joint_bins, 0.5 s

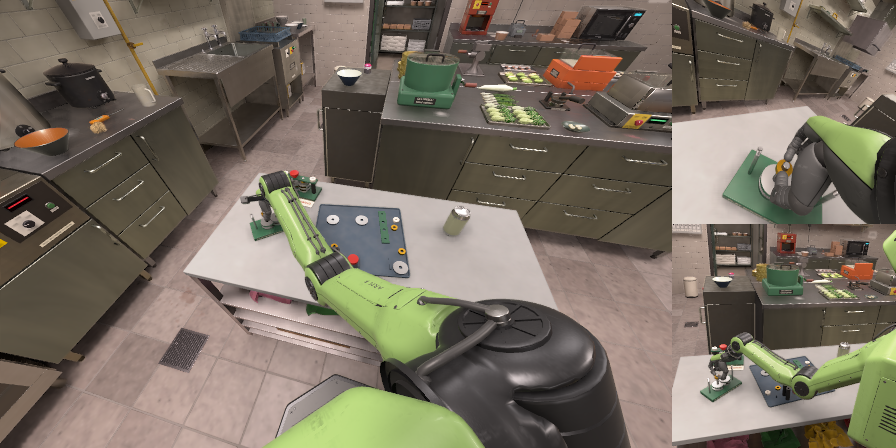R joints 44 -6 64 -70 10, 712 -78 70, 1 18 -98, 100 -7 0, 8, tips 18 30 107, 18 62 108, 6 44 63, -10 43 56. Torso joints 578. Head -28 49. Camera 119 -37 633, 58 -31 -75, -48 -88 0

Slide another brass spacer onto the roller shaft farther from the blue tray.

128 128 125 131 128 27 128 120 132 126 138 132 128 128 128 128 128 128 128 128 128
